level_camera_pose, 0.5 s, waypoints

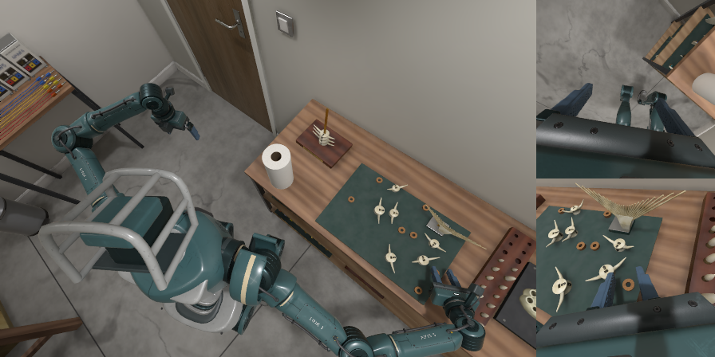R 436 973 25, 15 66 73, 98 0 -20, 37. L -433 780 510, 0 100 0, 95 0 -30, 110. Base. Camera 1032, -13 92 37, 99 14 0
R609743256515566573598500480037 L392695377500600500595500470110 B500500500

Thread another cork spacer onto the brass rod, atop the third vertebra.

R609751255515566573598500480036
